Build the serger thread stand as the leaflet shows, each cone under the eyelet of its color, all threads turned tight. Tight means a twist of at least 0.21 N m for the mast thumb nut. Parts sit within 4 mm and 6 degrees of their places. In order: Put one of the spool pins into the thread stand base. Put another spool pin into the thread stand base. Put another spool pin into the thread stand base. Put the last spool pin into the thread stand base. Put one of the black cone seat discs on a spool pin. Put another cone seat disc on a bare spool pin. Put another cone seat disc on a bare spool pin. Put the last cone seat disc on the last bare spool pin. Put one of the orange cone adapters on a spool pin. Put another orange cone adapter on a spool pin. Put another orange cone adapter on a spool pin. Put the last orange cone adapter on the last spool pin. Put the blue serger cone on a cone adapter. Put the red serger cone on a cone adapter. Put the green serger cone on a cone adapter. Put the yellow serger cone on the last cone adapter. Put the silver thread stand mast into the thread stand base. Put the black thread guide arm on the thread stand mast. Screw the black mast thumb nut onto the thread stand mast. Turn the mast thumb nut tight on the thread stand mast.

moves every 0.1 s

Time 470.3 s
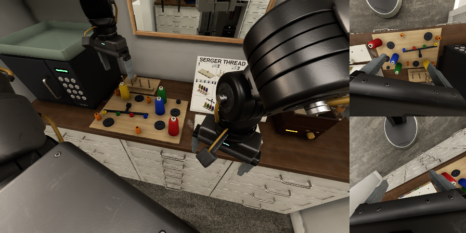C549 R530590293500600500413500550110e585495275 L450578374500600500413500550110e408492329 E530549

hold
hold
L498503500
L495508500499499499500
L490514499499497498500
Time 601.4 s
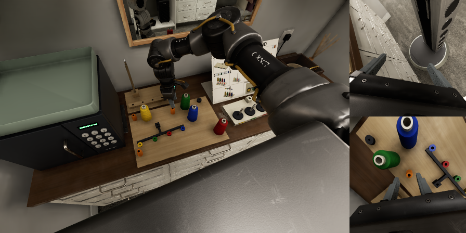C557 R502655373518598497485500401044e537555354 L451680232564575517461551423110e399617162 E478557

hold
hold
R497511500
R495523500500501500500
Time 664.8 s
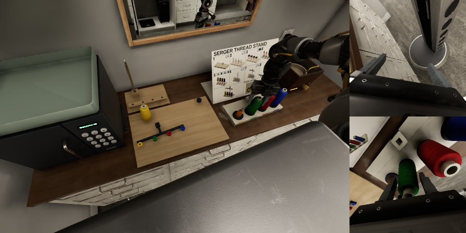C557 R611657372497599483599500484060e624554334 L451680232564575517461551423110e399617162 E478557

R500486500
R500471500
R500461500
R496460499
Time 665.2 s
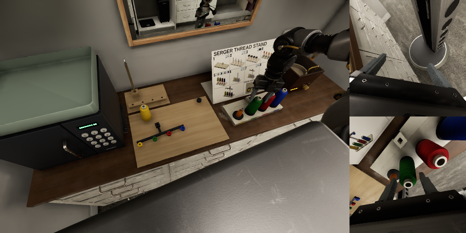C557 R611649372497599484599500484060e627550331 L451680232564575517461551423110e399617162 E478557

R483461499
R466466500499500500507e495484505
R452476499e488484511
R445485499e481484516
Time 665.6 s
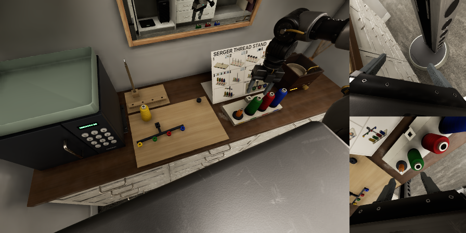C557 R599634372497599484599500484067e625544332 L451680232564575517461551423110e399617162 E478557

R442491498e476487519
R442494498
R442497498
R442500498
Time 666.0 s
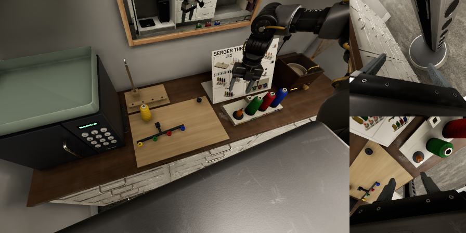C557 R579631371498599483599500484067e615540340 L452680232565575517461551423110e399617162 E478557

R442501498
R442501498
R441501497e462498519
R442502496
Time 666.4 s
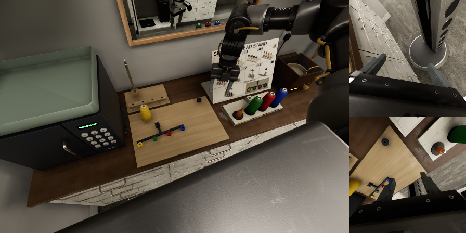C557 R552631370497598483599500484067e600540349 L452680232564575517461551423110e399617162 E478557

R442502496
R442502496
R441502496
R442502495
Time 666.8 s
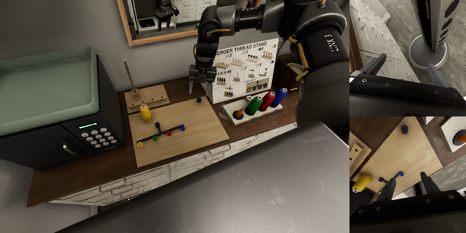C557 R529632368497598483599500484067e581541355 L451680232564575517461551423110e399617162 E478557

R442502495
R443502495e450501505
R443503495
R443505495
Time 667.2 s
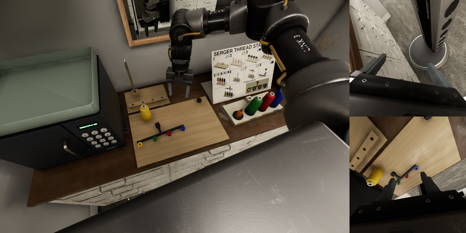C557 R508633367497598483599500484067e560543357 L452680232564575517461551423110e399617162 E478557

R442507494
R442508495
R443511495
R446514496
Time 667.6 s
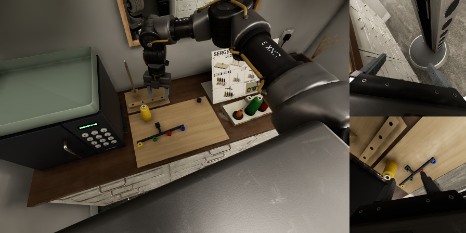C557 R481637364497598482599500484067e536547354 L452680232564575517461551423110e399617162 E478557

R454516497
R464516498
R481510499
R494503500
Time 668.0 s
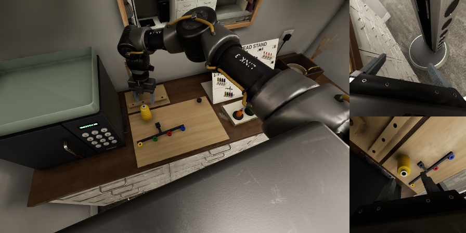C557 R466643363497598482599500484067e519552347 L452680232565575517461551423110e400617162 E478557

hold
hold
R500500500
R497505499
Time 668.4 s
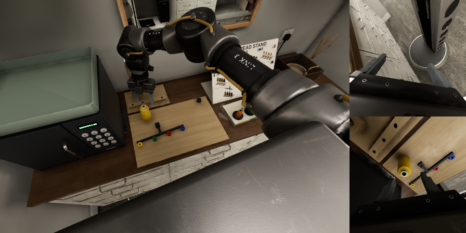C557 R466643363497598483599500484067e518553347 L451680232564575517461551423110e399617162 E478557

R492514499
R492524499
R495531500
R499533500
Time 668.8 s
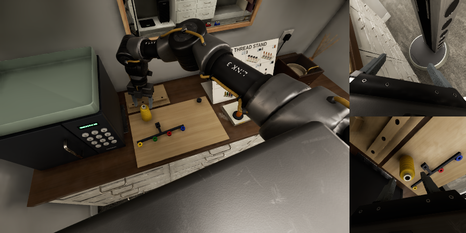C557 R464652363497598483599500484067e514559344 L452680232565575517461551423110e399617162 E478557

R500528500
R501522500
R500517500
R500512500
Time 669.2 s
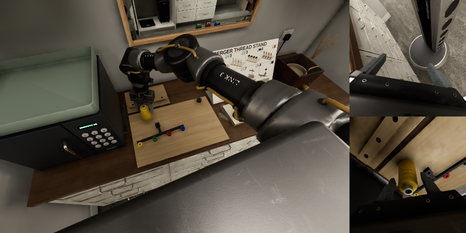C557 R464661363497598483599500484067e511566341 L452680232564575517461551423110e399617162 E478557

hold
hold
hold
R501500500500500500460
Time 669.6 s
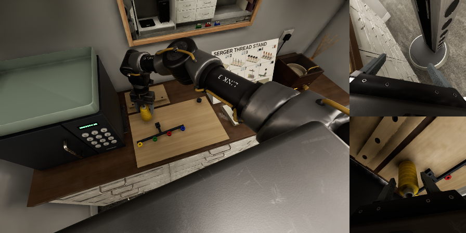C557 R463663363497598483599500484067e510567340 L452680232565575517461551423110e399617162 E478557

R500500500500500500460
R500500500500500500460
R500500500500500500460
R500500500500500500460
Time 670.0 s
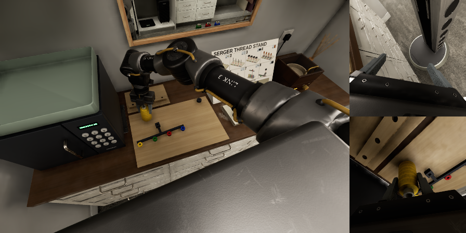C557 R463663363497598483599500484048e510567340 L452680232565575517461551423110e399617162 E478557

R500500500500500500490
R500500500500500500490
R500500500500500500490
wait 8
R505487500
R512474500
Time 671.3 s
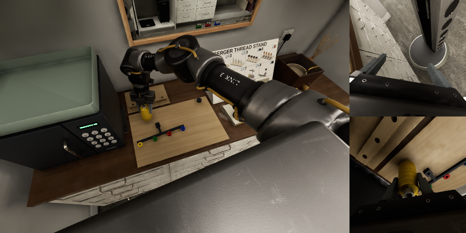C557 R465660363497599483599500484048e512566341 L452680232565574517461551423110e400617162 E478557

R529468502e544470529
R545471501
R555475501
R558480500
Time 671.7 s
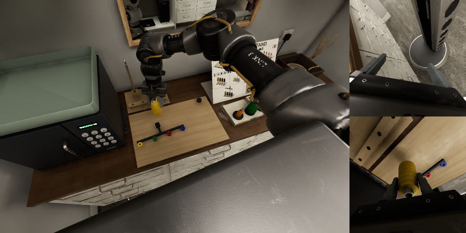C557 R479649363497599484599500484048e533555353 L452680232565575517461551423110e399617162 E478557

R559484500
R559485500
R559486500
R560487500
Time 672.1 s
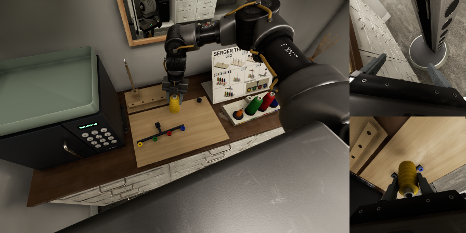C557 R503643364497599483599500484048e558550357 L452680232565574517461551423110e399617162 E478557

R560487501e556485498
R559488501
R558489500
R559491500
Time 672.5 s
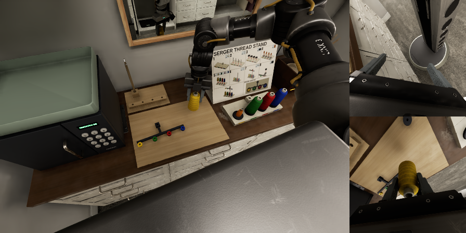C557 R530638364497598483599500484048e581545355 L452680232565575517461551423110e399617162 E478557

R559493501
R560496501
R560498501
R559499500e543496479
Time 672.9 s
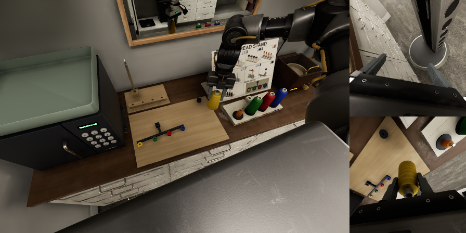C557 R554637364497598483599500484048e602544348 L451680232565575517461551423110e399617162 E478557

R559500500
R559500501
R559502501
R558503501
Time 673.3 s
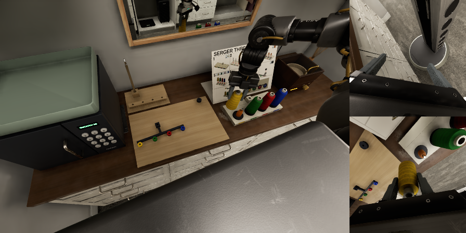C557 R579637365497598483599500484048e618544339 L452680232565575517461551423110e399617162 E478557

R551504501
R541504500
R523502500
R508500500
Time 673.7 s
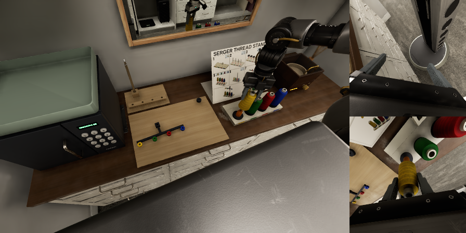C557 R593639365497598483599500484048e626546332 L451680232564575517461551423110e399617162 E478557

hold
hold
hold
hold
